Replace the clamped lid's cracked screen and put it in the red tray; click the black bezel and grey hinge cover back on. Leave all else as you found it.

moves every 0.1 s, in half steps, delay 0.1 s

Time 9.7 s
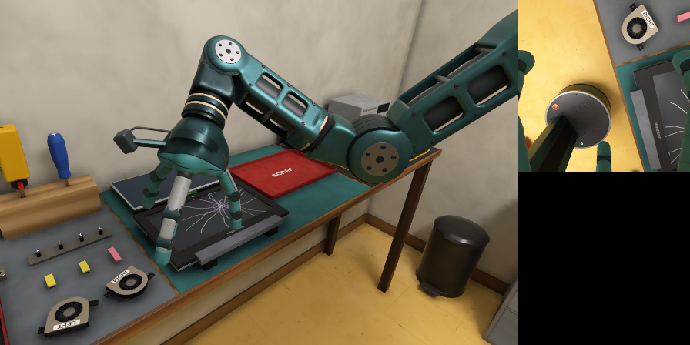C527 R477571346484598487509515599148t500416653i573542653m427542653e548543363

hold
R500494500
R500482500e500482500
R500466500e500464500
R500452500e500452500
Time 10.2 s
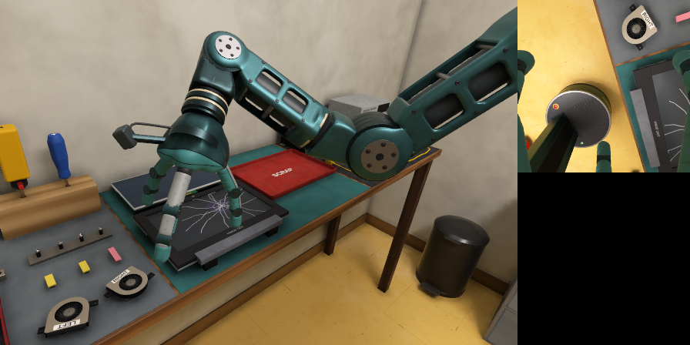C527 R477567346484598487509515599148t500416653i573542653m427542653e548539363

R502444500e496450501
R500444500e496452501
R500452500e498456500
R500458500e500458500
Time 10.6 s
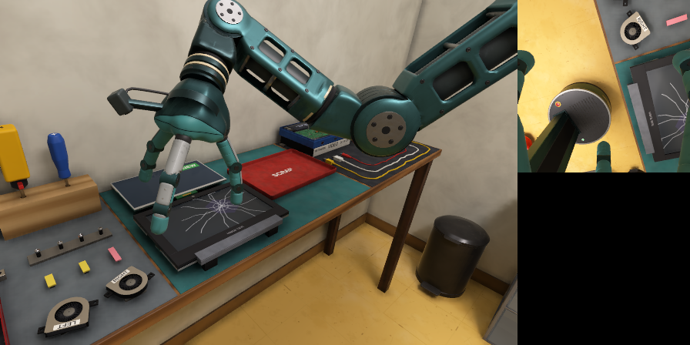C527 R477556346484598487509515599148t500416653i573542653m427542653e547529364

R500460500e500458500
R500464500e502460500
R500474500e504464499
hold
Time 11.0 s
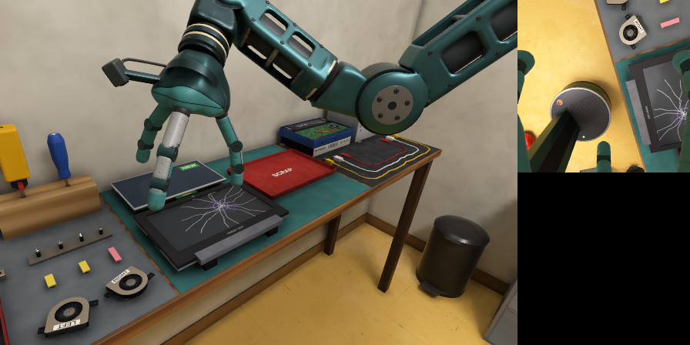C527 R477549346484598487509515599148t500416653i573542653m427542653e548521363

hold
hold
hold
hold
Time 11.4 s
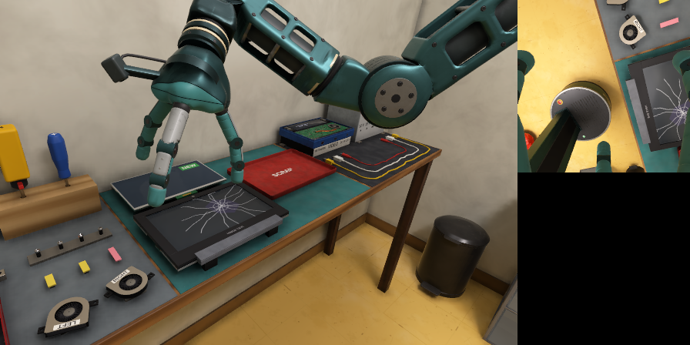C527 R477549346484598487509515599148t500416653i573542653m427542653e548521363

hold
hold
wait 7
R497508505508492506500t500504500i496498500m504498500
R492516508515484513500t500510500i492495500m508495500
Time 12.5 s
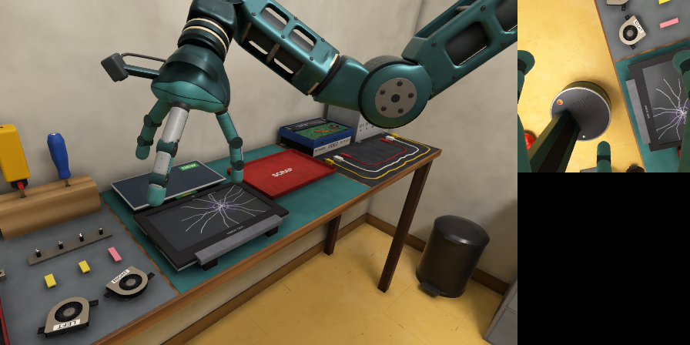C527 R476549347482598489507513599148t500417653i572542653m428542653e548521363

R488524509523478519500t500512500i490494500m510494500
R486530510530472522500t500510500i491495500m509495500
R484536510537462526500t500507500i491495500m509495500
R482536511544452530500t500505500i491495500m509495500
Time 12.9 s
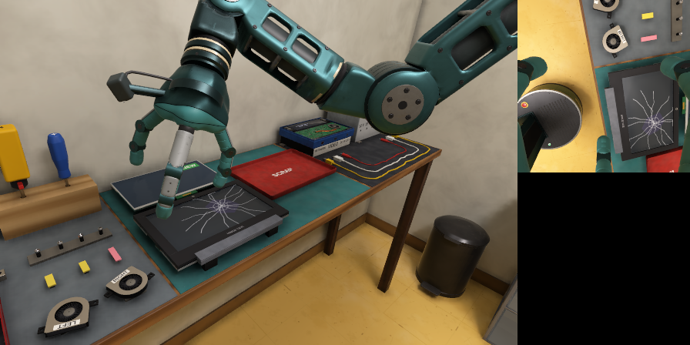C527 R473555349468595503487492599123t500430653i560535653m440535653e550523360

R483534508548444529500t500505500i491495500m509495500
R487530505548440528500t500506500i491495500m509495500
R492528500546440522500t500507500i490494500m510494500
R497526495545438518500t500508500i490494500m510494500
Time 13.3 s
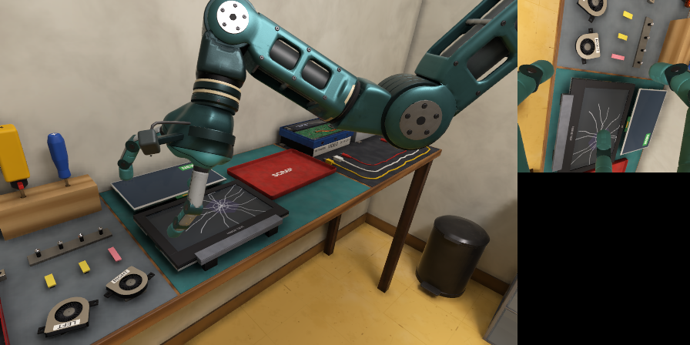C527 R470561351447583515455457578102t500437653i549529653m451529653e555527356

R502526489545436514500t500508500i490494500m510494500
R506524484544434510500t500508499i490494496m510494496
R512526481543432506500t500508499i490494491m510494491
R516526482542432502500t500508500i490494488m510494488
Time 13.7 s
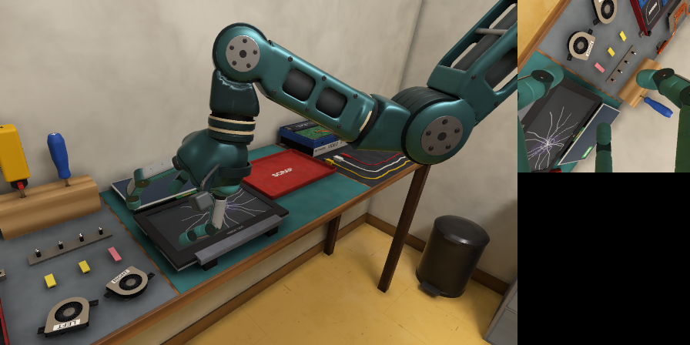C527 R470566348434574512432434533075t500447652i536521649m464521649e560530352

R524528482540432496500t500511498i491495487m509495487
R530528480539432493500t500512493i496498493m504498493
R537532481540432488500t500512489i497498495m503498495
R541534484540432486500t500512486
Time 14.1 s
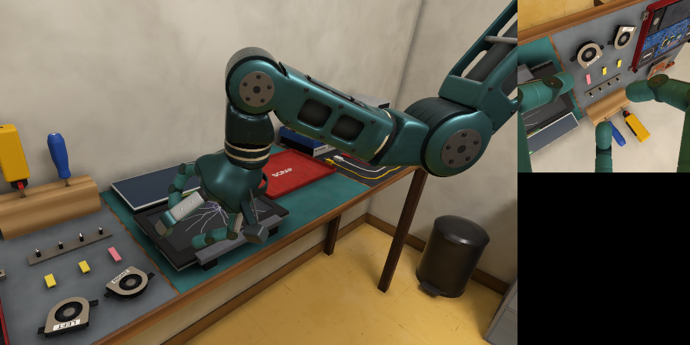C527 R476572344434575500427436479053t500461646i528516638m472516638e565533350

R549532488539434482500t500514493i490494494m510494494
R553532491538436478500t500498501i499500500m501500500
R559532496539436474500t500498500
R564530501540438470500t500501497i499499500m501499500
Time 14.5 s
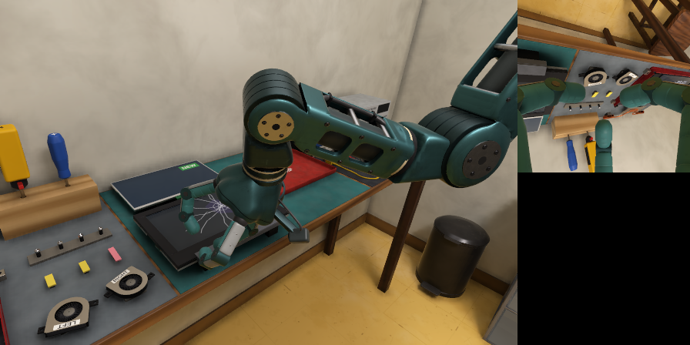C527 R487579342447585494440458432044t500467641i525514636m475514636e570535348

R568528508539440466500t500513493i486492492m514492492
R571524514539442464500t500501498i502501501m498501501
R575520521538442460500
R572514524538448460500t500494501
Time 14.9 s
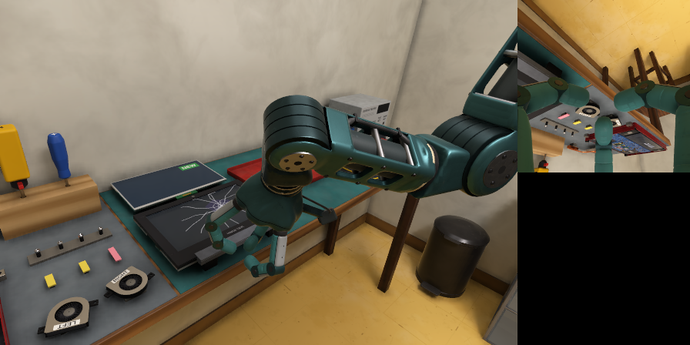C527 R502585345471596502469493405037t500471636i522513635m478513635e576537347

R552508520528462471500
R530504511516480482500
R512502505506492492500
hold
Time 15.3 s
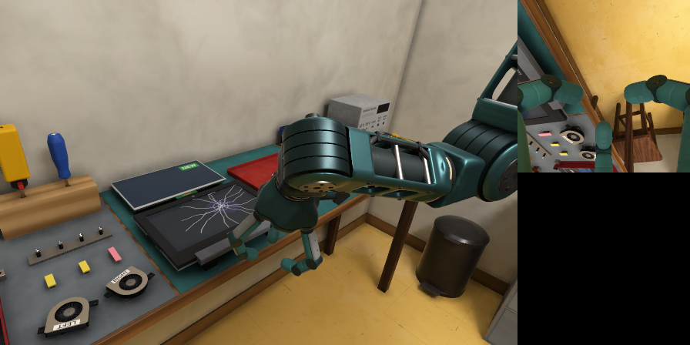C527 R510586348485598512487510401046t500469637i527516637m473516637e579538346

hold
hold
B500500504
B500500515
B500500531
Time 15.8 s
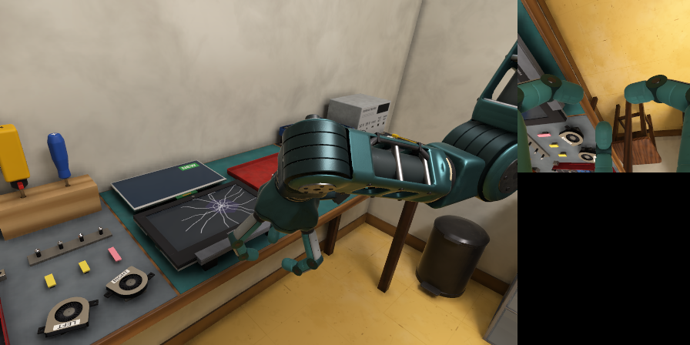C527 R510586348485598512488510401046t500469637i527516637m473516637e579538346

R500500498 B500500547
B500500560
R501500496 B500500570
B500500575
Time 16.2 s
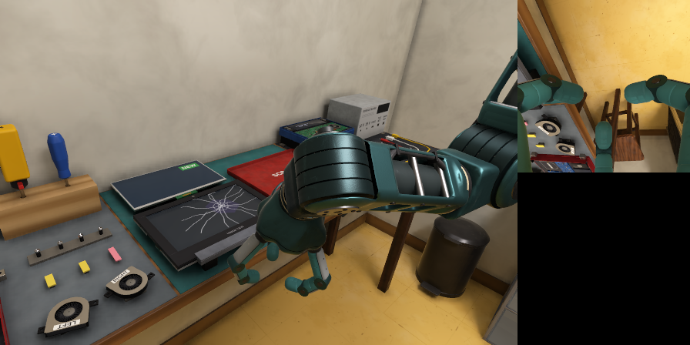C527 R511586332483598509501510400046t500469637i527516637m473516637e579538339

B500500575
B500500571
B500500563
B500500551
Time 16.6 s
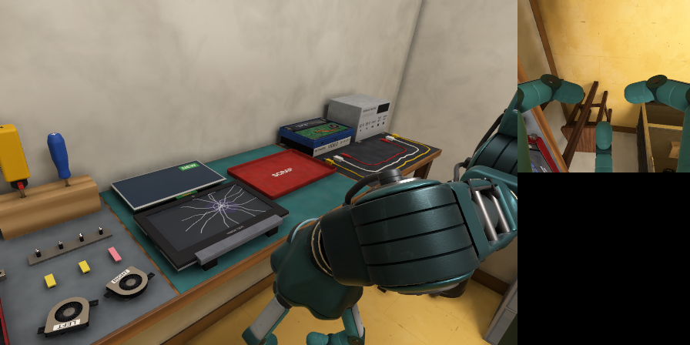C527 R516586309482598506522510403046t500469637i527516637m473516637e581538330

B500500537
R499500502 B500500521
B504500507
R499500504 B516500499
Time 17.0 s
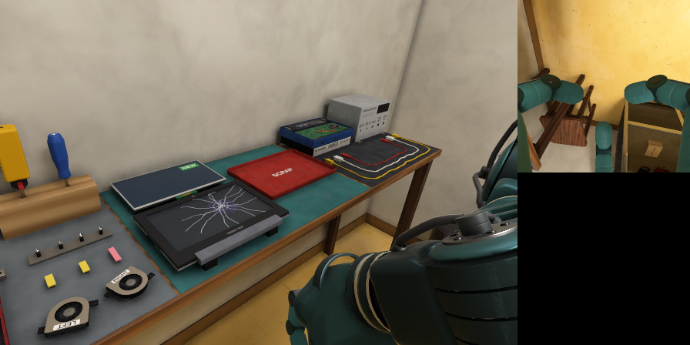C527 R520586299481598504531510406046t500469637i527516637m473516637e582538328

R499500502 B532500498
B546500499
B554500499
B555500499
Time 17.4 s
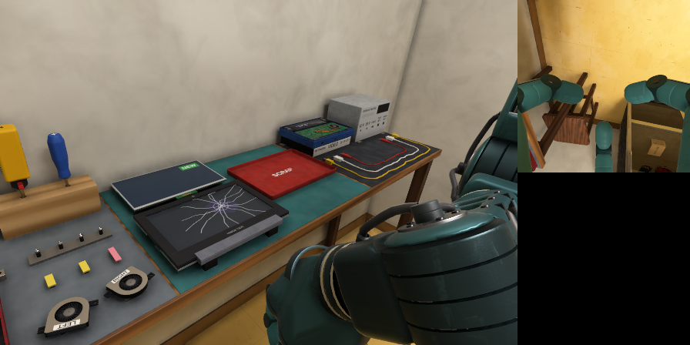C527 R507585302481598504531510405046t500469637i527516637m473516637e566538331

B549500499
B536500500
B519500500
B505500496
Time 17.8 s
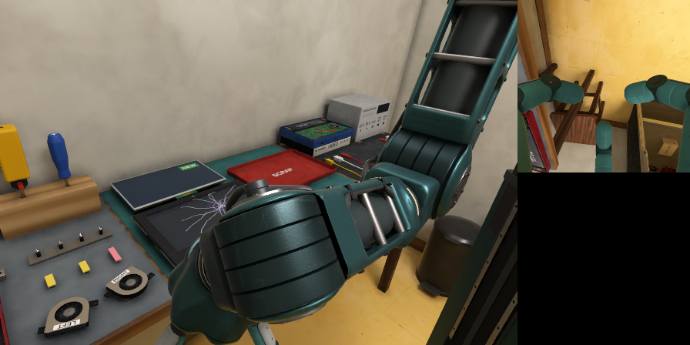C527 R487586307482598504531509405046t500469637i527516637m473516637e550538334

B498500485
B498500471
R499500502 B500500457
B501500445
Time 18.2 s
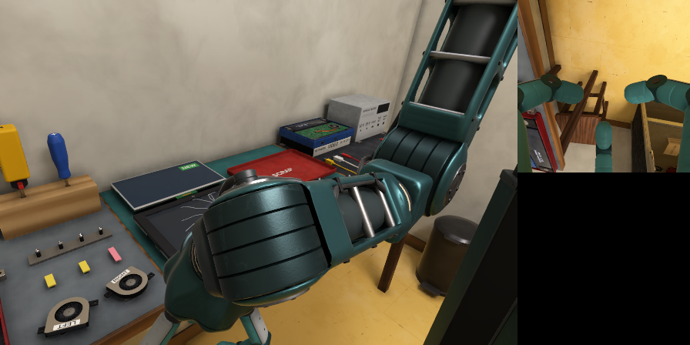C527 R487585311481598505526510404046t500469637i527516637m473516637e549538337

B500500434
R499500502 B500500427
B500500423
R504498501 B500500420
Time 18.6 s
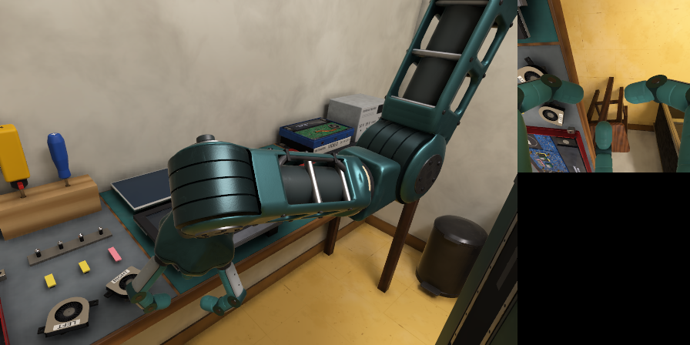C527 R480586333483598508507510401046t500469637i527516637m473516637e547538346

B500500420
B500500422
B500500428
B500500436
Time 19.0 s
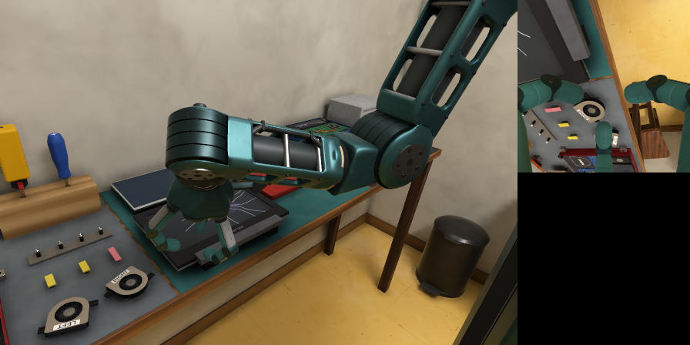C527 R479586358485598512485510402046t500469637i527516637m473516637e548538355

B500500447
R501498498 B500500458
B500500472
B500500486
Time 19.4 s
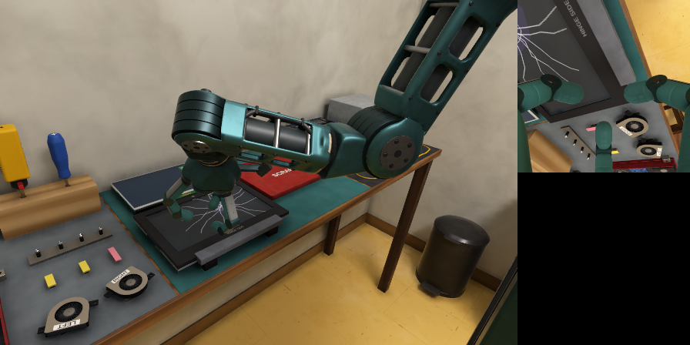C527 R482586373487598514471509405046t500469637i527516637m473516637e548538360

R497500497
hold
hold
hold
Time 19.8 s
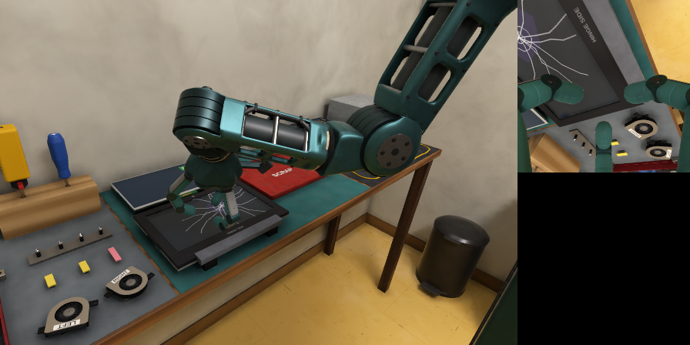C527 R481586375487598514469510405046t500469637i527516637m473516637e548538360

hold
R505524486505502505500
R510546473511502510500
R512542474511502510500
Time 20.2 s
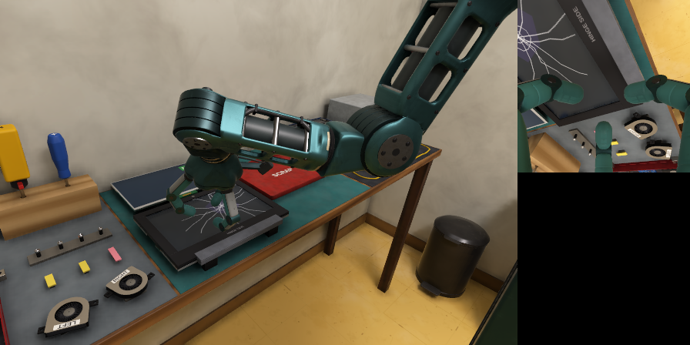C527 R482589373485598517469511406046t500469637i527516637m473516637e550539359

R507522486
R501506496503500503500
hold
R500500500500500500500
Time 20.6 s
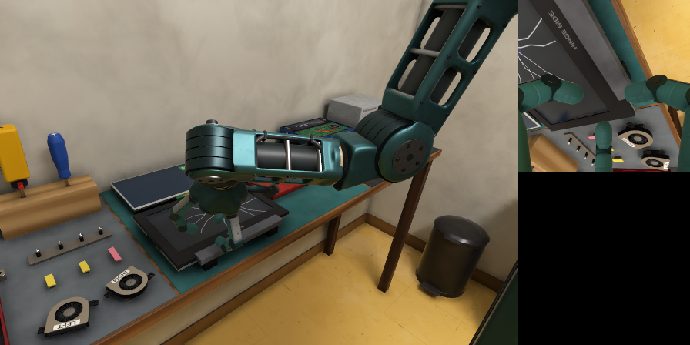C527 R483593370481596521468514406046t500469637i527516637m473516637e552539359

R500500500
R500504500
R500522500497500497500
R500540502494500493500
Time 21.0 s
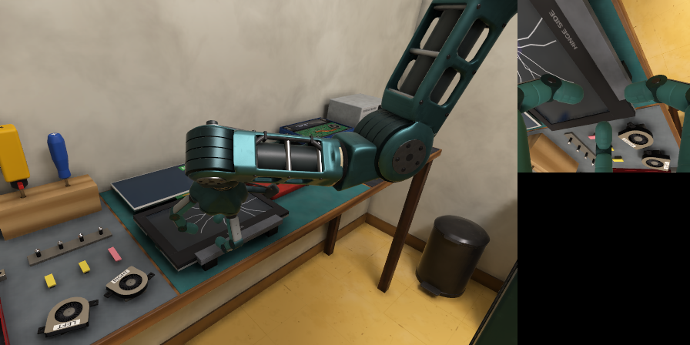C527 R483594370482596521468514406046t500469637i527516637m473516637e551539359

R499546502492500494500
R499542502
R500532500498500499500
R502520500
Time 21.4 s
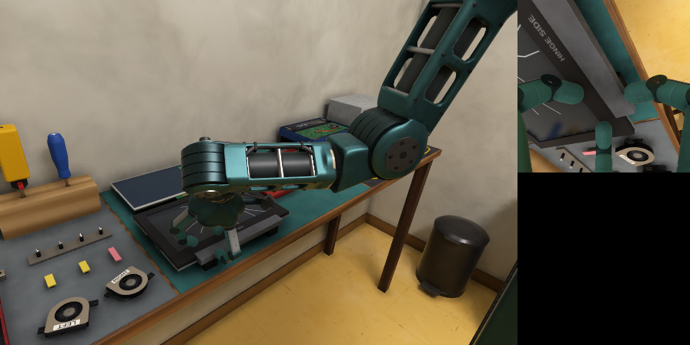C527 R483603371485597517468511406046t500469637i527516637m473516637e549538359

R500508500
R502504500
hold
hold
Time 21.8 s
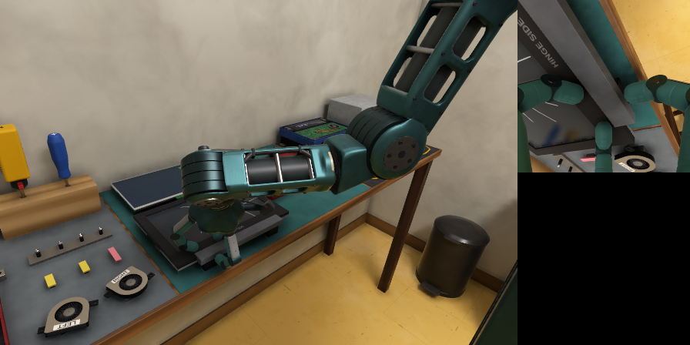C527 R483604370485597517468511406046t500469636i527516637m473516636e549538359

Rt500506500i495497500m505497500
Ri491495499m509495500
Ri495497499
Rt500503500i495497499m504498500
Rt500503501i500500499m503498501
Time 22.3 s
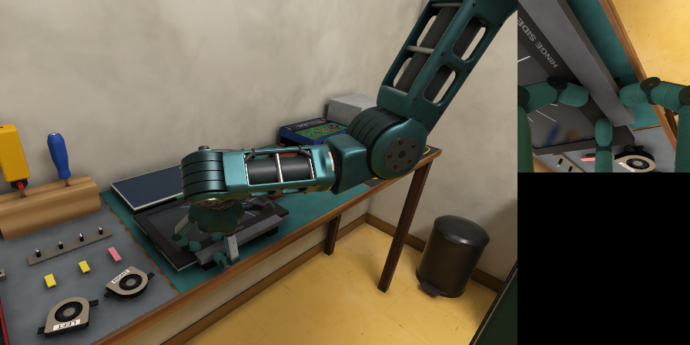C527 R483604370485597517468511406034t500475636i522513637m479512636e549538359

hold
Rt500503500
Rt500499500m501500500
Rt500503497i492496496m506496496
Rt500508495i486492492m512493492
R502504500t500511493i482489488m517490488
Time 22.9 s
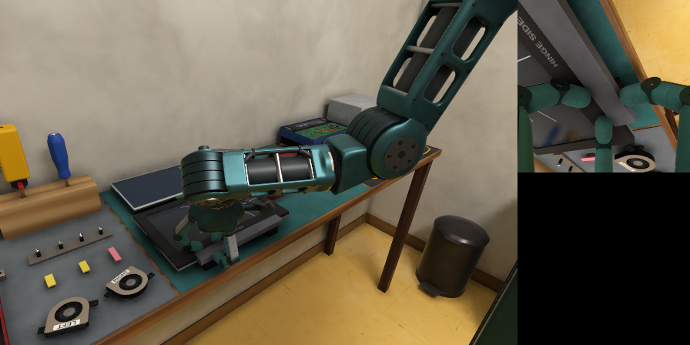C527 R483604370485597517468511406031t500477635i523513636m481511636e549538359

hold
Rt500511494
Rm516491489
R504502499
R504498499
R504494499498500500500
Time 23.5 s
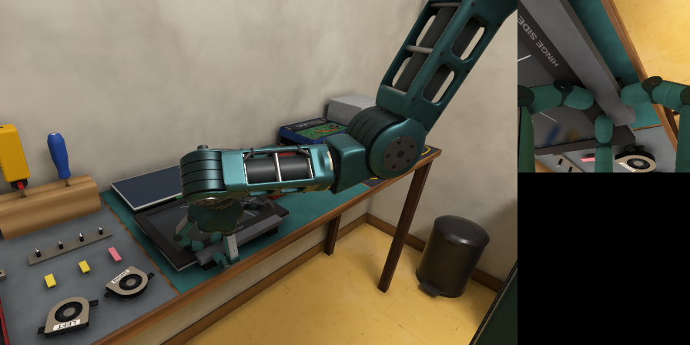C527 R483604371485598516468511406029t500480635i524514636m483510636e549538359

R504488499497500503500
R504478499
R503464497502500501500t500506495m512493491
R501466498503500497500t500504497i483490490m509495493
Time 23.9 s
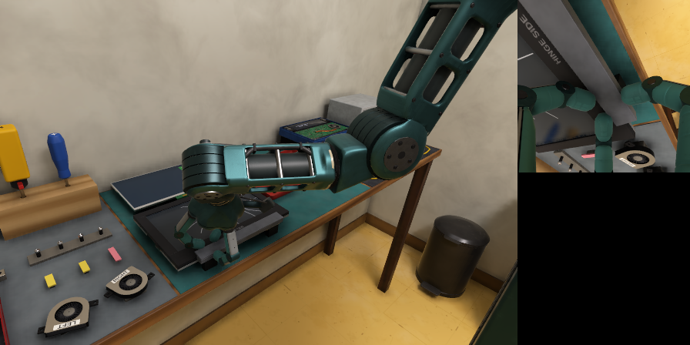C527 R483601370484598515468509406025t500482634i524514637m485509634e551539359

R500470500t500501499i486492493m506496496
R498480500i487492493
Rm506497496
R500498500t500501499
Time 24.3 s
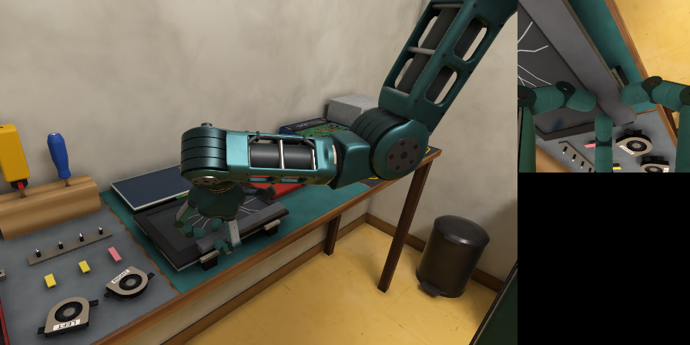C527 R483596370486598516468511406026t500482634i524514637m485509634e550539359

Rm505497496
hold
R515500521i488493493
R544502555502500501500
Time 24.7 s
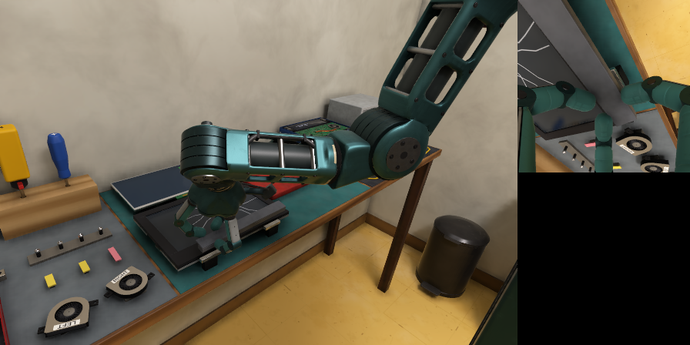C527 R483595370485598516468511406026t500482634i524514637m485509634e551539360

R567504582
R578504592
R578502594502502501500
R576504593t500502498i486492491m507496495
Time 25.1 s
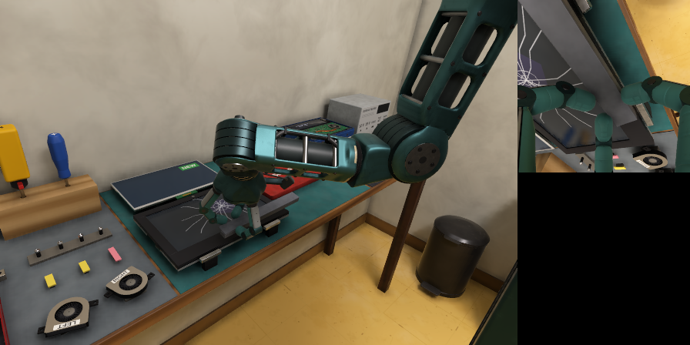C527 R496596387485597517468511406026t500482634i524514637m485509634e567543365

R574504591502500501500t500503497i484491490m508495494
R573504589502500501500t500504497i483490489m509495493
R575504591505502503500t500505497i482490489m510494493
R576504593
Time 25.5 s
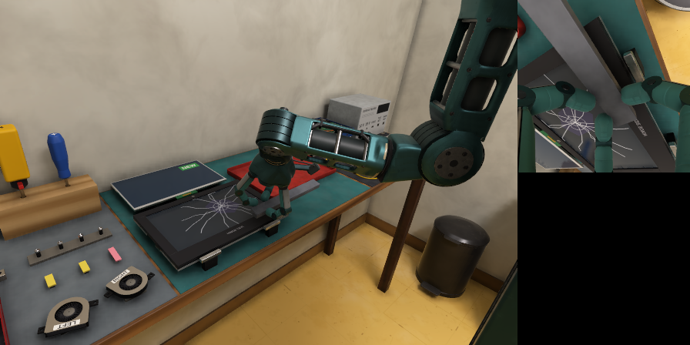C527 R511597406484597517467511406026t500482633i524514637m485509634e581543364

R576504593
R574504591504500501500
R573508589
R571514588501500498500
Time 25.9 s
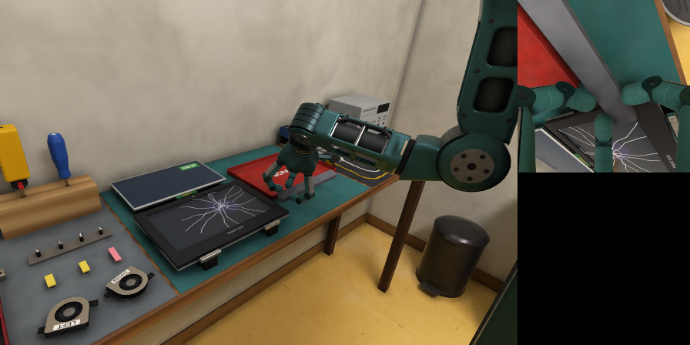C527 R527598425482597519467513406025t500482633i524514637m485509634e585542358

R554530569494502493500
R529552544487502487500
R509560518484500485500
R499546506491500490500
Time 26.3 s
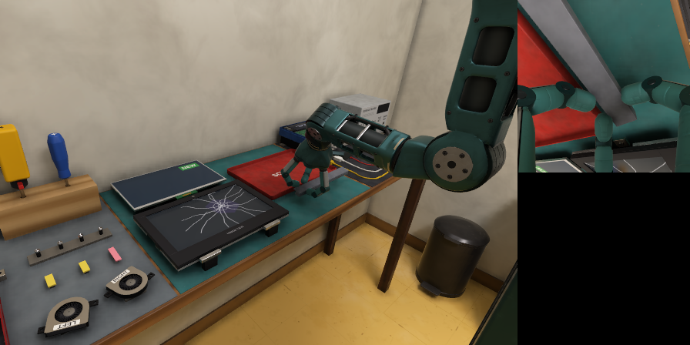C527 R537606436488598513467508406025t500482633i524514637m485509634e579543363

R500526500
R500510498500500498500t500501499i487492492m506497496
Rt500502499
Rt500503498i485491491m507496495
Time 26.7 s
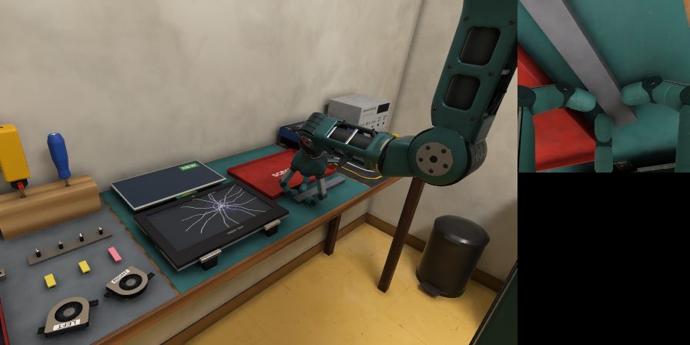C527 R536610437491599510468507406026t500482634i524514637m485509634e577543364

Rt500504497i483490490m509495494
Rt500503498i485491491m507496495
Rt500496500i492495495m500500499
Rt500489503i500500498m491505502
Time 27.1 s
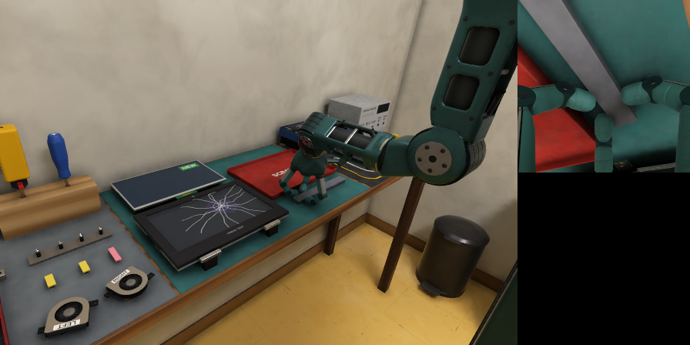C527 R536610437491599510467507406026t500482633i524514637m485509633e577543364

Rt500487504i503502499m488507503
Rt500488504i504502500m487508503
Rt500493501
Rt500499500m497502501
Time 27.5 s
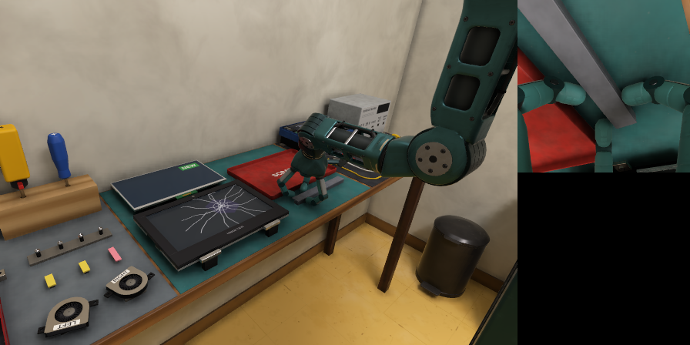C527 R536610437491599510467507406045t500469637i526515636m474515636e577543364

hold
R500486500m501499500
R498462499499502502500
R491452496494508508500
